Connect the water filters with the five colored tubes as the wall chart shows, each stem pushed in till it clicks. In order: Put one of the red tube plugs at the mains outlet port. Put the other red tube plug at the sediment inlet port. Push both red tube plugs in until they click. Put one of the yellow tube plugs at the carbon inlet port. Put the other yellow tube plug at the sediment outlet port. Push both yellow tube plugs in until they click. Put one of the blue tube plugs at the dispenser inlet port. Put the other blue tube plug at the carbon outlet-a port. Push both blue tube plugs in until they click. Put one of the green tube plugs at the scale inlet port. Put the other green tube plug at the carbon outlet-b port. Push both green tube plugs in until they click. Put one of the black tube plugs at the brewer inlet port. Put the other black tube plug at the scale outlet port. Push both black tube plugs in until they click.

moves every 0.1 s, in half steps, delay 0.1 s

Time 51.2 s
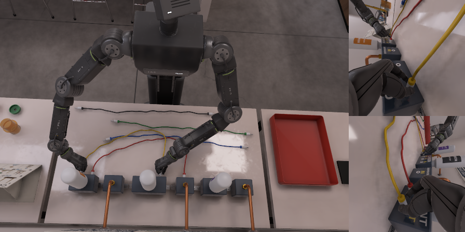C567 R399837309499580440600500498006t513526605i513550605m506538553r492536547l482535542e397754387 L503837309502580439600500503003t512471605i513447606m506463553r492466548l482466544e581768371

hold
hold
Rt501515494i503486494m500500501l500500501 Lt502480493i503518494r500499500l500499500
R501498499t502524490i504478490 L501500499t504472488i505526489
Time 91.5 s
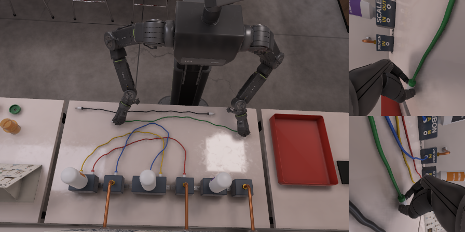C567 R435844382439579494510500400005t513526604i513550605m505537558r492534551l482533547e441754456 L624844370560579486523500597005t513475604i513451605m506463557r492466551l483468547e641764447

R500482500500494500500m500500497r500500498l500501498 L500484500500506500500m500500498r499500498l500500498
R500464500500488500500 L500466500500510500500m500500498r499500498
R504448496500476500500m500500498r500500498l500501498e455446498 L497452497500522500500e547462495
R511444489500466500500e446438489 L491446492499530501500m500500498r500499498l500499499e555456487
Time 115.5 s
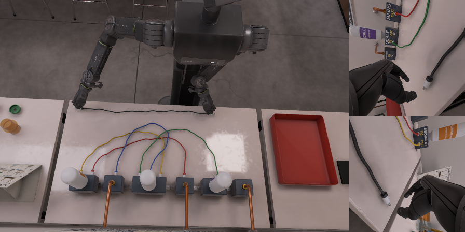C567 R380832402439579500499500400015t512520605i513558606m505537563r492534555l483533550e441746467 L573831401561579500501500600015t512480605i513441605m505463563r492466555l482467550e600768470

hold
hold
hold
L504502496
R501498496
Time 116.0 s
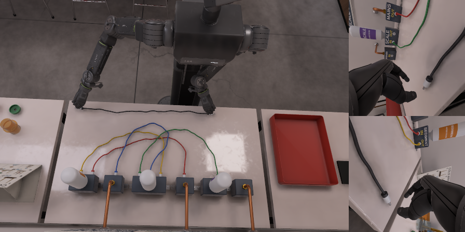C567 R380832402439579501499500400015t512520605i513558606m505537563r492534555l483533550e441746467 L573831401562579499501500600015t512480605i513441605m505463563r492466555l482467550e600768470

L504502496
hold
hold
hold
R501518499499498501500 L503520497500502500500e490500502
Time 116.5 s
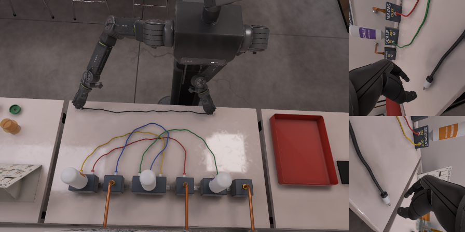C567 R380832402439579501499500400015t512520605i513558606m505537563r492534555l483533550e441746467 L573832401562579499501500600015t512480605i513441605m505463563r492466555l482467550e600768469

R500538497 L501540496500506500500e482502502
R500556497 L501556496e482506493
R501558496 L500558497501504501500
R503550497 L501548499
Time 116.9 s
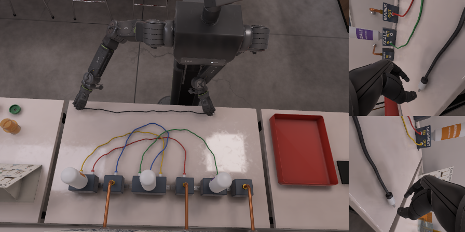C567 R380838401438579499500499400015t512520605i513558606m505537563r492534555l483533550e446755462 L573839400562579498503500600015t512480605i513441605m505463563r492466555l482467550e598769468

R504534496 L501536499
R504518499 L501520499
hold
hold
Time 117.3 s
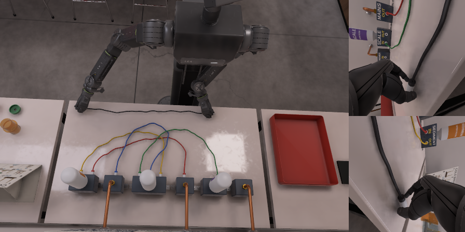C567 R380844401438579499500499400015t512520605i513558606m505537563r492534555l483533550e448759459 L573845400562579498504500600015t512480605i512441605m505463563r492466555l482467550e597770466

hold
L503502500500502500500t501500499
hold
Rt501499500
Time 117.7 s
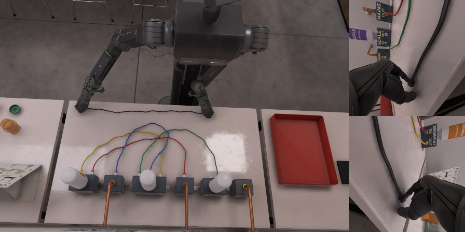C567 R380844401438579500500500400015t512520605i513559606m505537563r492534555l483533550e448759459 L573845400561579497504500600015t512480604i512441605m505463563r492466555l482467550e597770466

Rt501504500i500496500 L501500499t501497500i500503500
R501498501t501506500i500494500 L501498499t500496500i500505500
R501494501i501493500 L501496501i500506500
Rt501506500i501493500 L501496501t500496500i501506500
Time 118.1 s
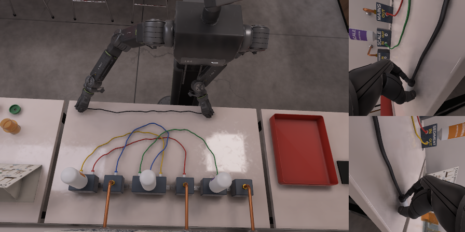C567 R380844401438579500500500400008t512525605i513554606m505537562r492534555l483533550e448759459 L573844400561579497505500600010t512477604i512445606m505463562r492466555l482467550e597770466

R501496499500498500500t500505500i501493500 Li501506500
Rt500502499i500497499 Lt500497501i501506500
Rt501507497i501493497m500500499r500500499l500500499 Lt500499501i500503500
Rt501510496i501490496m500500497r500500497l500500498 Lt501496499i501505498m500500499
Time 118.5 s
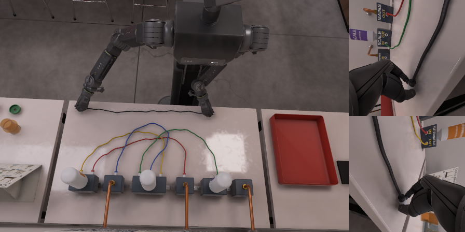C567 R380844401438579499501500400006t513526605i513551606m505537562r492534555l483533550e448759460 L573844400561579497505500600006t512476605i513450606m505463562r492466555l482467550e597770467

Rt501510497i501491497 Lt501491497i501509497m500500497r500500497l501500498
R501498499m500500497l501500498
Rm500500497r500500498l501500498 Lt501489497i502510497m500500497
Rr500500498 Li502510497m500500497r500500498l500500498
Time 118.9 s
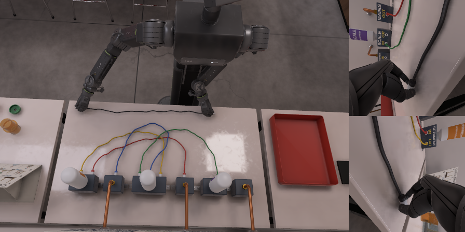C567 R380844401438579499501500400005t513527604i513551605m505537559r492534552l483533547e448758460 L573844400561579497505500600005t513475604i513451606m505463559r492466553l483467548e597770467

Lr500500498
Rm500500497r500500498l500500498 Lt501491498m500500497r500500498l500500498
R501494499 L501498499
R501474499500498500500 L501488499t501490497m500500498r500500498l500499498
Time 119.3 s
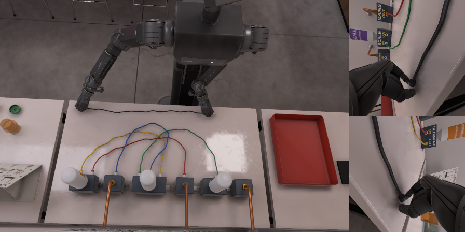C567 R380844401438579499501500400005t513527604i513551605m506537555r492534550l483533545e447758460 L573844400561579497505500600005t513475605i514451606m505463556r492466551l482467546e597770467

R507452498500492500500m500500498r500500498l500501499 L503478500500504500500m500500498r500500498
R535442490500484500500 L503466500500510500500
R569446475500474500500 L503458500500518500500m500499498r500499498l500499498
R599462462500470500500 L506458491500524500500
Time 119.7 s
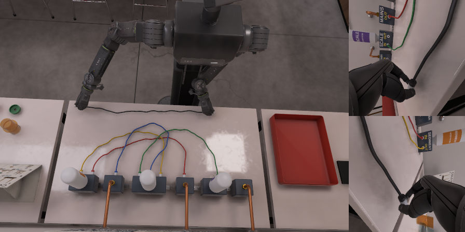C567 R385835399438579494509500400005t513527604i513551605m506537554r492534548l482534544e444750467 L573839400561579494510500600005t513474604i514451606m505463554r492466549l482466544e600768469

R614480455500470500500m500501499r499501499l500501499 L511464483500526500500
R622492452500472500500 L518474467500528500500
R624496450500472500500 L523482456499528501500r499499499
R624496450500472500500e497494503 L526490447499530501500
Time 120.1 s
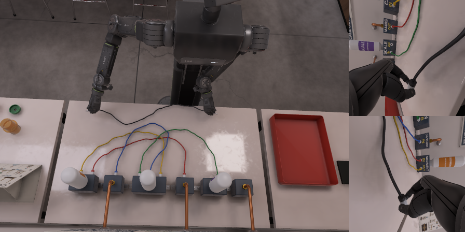C567 R406833391440578484527500404005t513527604i513551605m506538553r491535548l482535543e445747471 L575833395559579484526500596005t513474604i514451606m505462553r492465547l482465543e608767469

R622496449500470500500e491496494 L528494446500530500500
R621496450499470499500r500501499e487498487 L529496444500530500500
R621496450499470499500e484502482 L529494444500528500500
R622496452499472499500e481506473 L530496446500528500500
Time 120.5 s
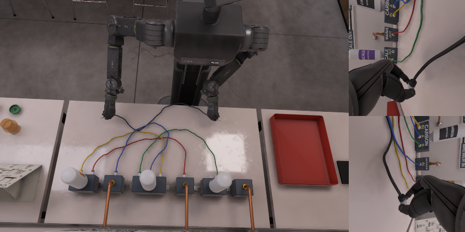C567 R427832382444578473543500410005t513527604i513551605m506538553r491535547l482535543e443747469 L580832385555579474543500590005t513474604i514451606m505462553r491464547l482465543e618768464

R622494452500472500500e480510466 L529496444500528500500
R621494450501472499500 L529496444499530501500
R621494450501470499500 L529494444499530501500
R621496450501470499500 L529494444500528500500
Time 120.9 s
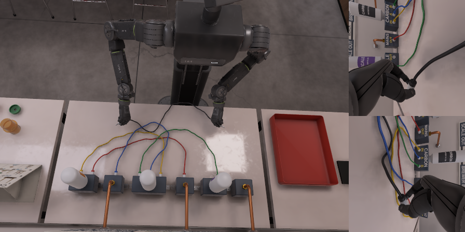C567 R449831373449578464558500418005t513527604i513551605m506538553r491536547l482535543e440749462 L585831375550579464559500581005t513474604i514451606m505462553r491464547l482465543e629768456

R621496450500470500500 L530496446500528500500
R621496450500472500500 L530496446500528500500
R621496450499472499500 L530496446501530501500
R621496450500470497500 L529496444501530501500
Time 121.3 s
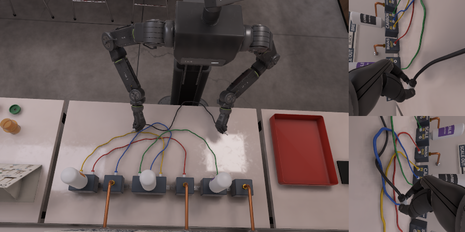C567 R471831365455578456571501429005t513527604i513551605m506538553r491536547l482535543e439755452 L589831365543579456572500569005t513474604i514451606m505462553r491464547l482465543e639766446

R621496450501470499500 L529496444500530500500
R620496452501470499500 L529496444499528501500t503490498r500499500
R620496452501470499500 L528494446499528501500
R620494452500470497500 L528494446501528501500
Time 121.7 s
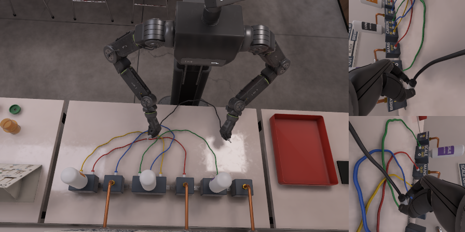C567 R492830356464578449582501443005t513527604i513551605m506538553r491536547l482535543e442763439 L594830355534579449583500555005t514474605i514451606m505462553r491464547l482465543e648761435

R620494449500470497500 L528494446500530500500
R620494449500472497500 L530494446500530500500
R620496449500472500500 L530494446500530500500t500490497i501509497
R621494450500470500500 L530494446501530501500
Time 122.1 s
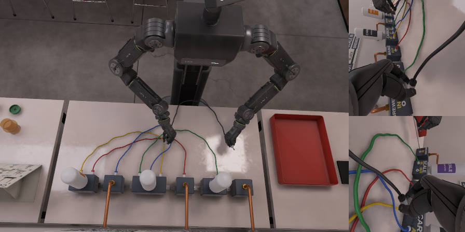C567 R514829347473578444590501457005t513527604i513551605m506538553r491536547l482535543e450770425 L599829345524579443592500539005t514474605i514451606m505462553r491464547l482465543e655755423

R621494450500470500500 L528494446501528501500
R620494449501470499500 L528496446500528500500
R618494450501472499500 L526500447500528500500
R618494450500472497500 L526508450500530500500
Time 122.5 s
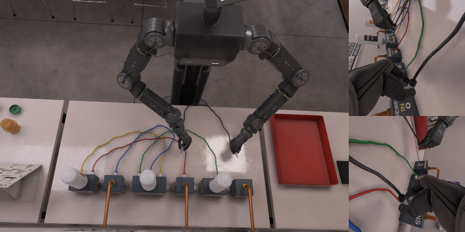C567 R536829338483578440597501474005t513527604i513551605m506538553r491536547l482535543e461774409 L603829335514579440597500522005t513474605i514451606m505462553r491464547l482465543e659748409

R618496450500470497500 L525514452500528500500
R615506448501470499500 L521520456500526500500
R605518446500470500500 L515522462500524500500
R583528452500476500500 L511520472500520500500
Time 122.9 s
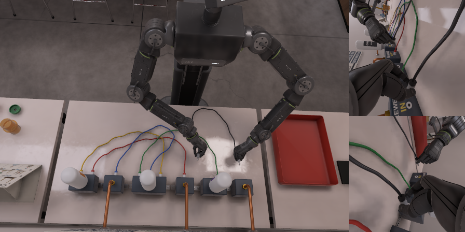C567 R557830329494579439600501492005t513527604i513551605m506538553r491536547l482535543e475773393 L607832327503579438600500506005t513474605i514451606m505462553r491464547l482465543e657743396

R556528463499482499500 L505514480500514500500
R527518478500490497500 L503506491
R508508491
L499500501501500499500
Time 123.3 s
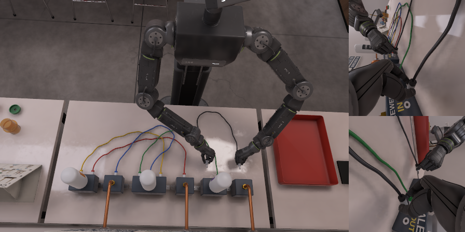C567 R564834324499579438600501500005t513527604i513551605m506538553r491536547l482535543e482770386 L608834324499579438600501500005t513474605i514451606m505462553r491464547l482465543e655743392

hold
R499498499 L499498501
hold
hold
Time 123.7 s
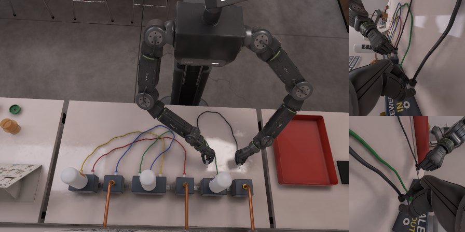C567 R564835324500579438600500500005t513527604i513551605m506538553r491536547l482535543e483770386 L608834324500579439600500500005t513474605i514451606m505462553r491464547l482465543e655743392

hold
hold
R497498503 L497498503
R496498504 L496496504
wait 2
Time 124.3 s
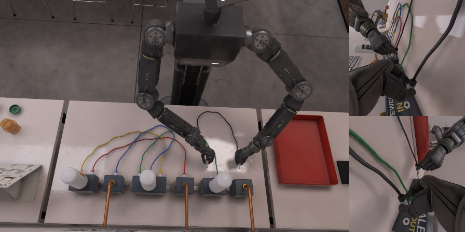C567 R564834324500579438600500500005t513527604i513551605m506538553r491536547l482535543e482770386 L608834324500579439600500500005t513474605i514451606m505462553r491464547l482465543e655743392

L497498503
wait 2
R498502484500502500500 L497502483504500501500
R498508465 L498506462508500500500
R497514446 L499510443
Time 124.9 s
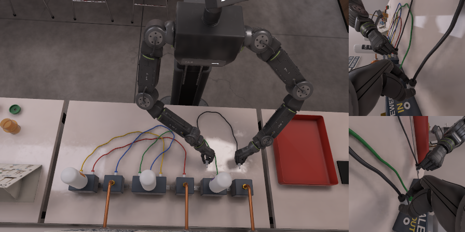C567 R564835323499579438600500499005t513527604i513551605m506538553r491536547l482535543e484769384 L608835323499580440600501500005t513474605i514451606m505462553r491464547l482465543e653743389

R496514441 L499510441
R495508448 L499506449
R495500462 L498500462
R497498475 L498498476
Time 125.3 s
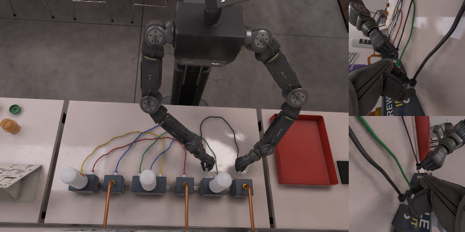C567 R563837313499579438600500499005t513527604i513551605m506538553r491536547l482535543e489765377 L608837312499581442600500500005t513474605i514451606m505462553r491464547l482465543e647744382

R497496483 L497496483
R498496487t500509498i502491497r500501500 L497498486
R498498490 L498498487
R498498493
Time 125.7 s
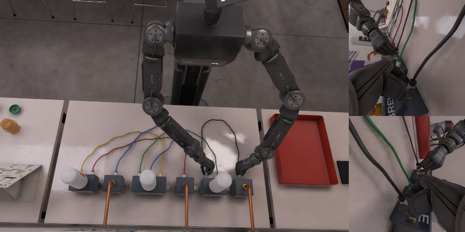C567 R563837309499579438600500499005t512527604i513550605m506538553r492536547l482535543e491762374 L608837309500581442600500500005t513474605i514451606m505462553r491464547l482465543e645744379

hold
hold
hold
hold
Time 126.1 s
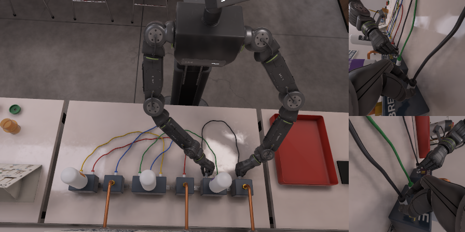C567 R563837308499579438600500499005t512526605i514550605m506538553r492536547l482535543e491762374 L608836308500581442600500500005t513474605i514451606m505462553r491464547l482465543e644744379

hold
R500498506
hold
hold
hold
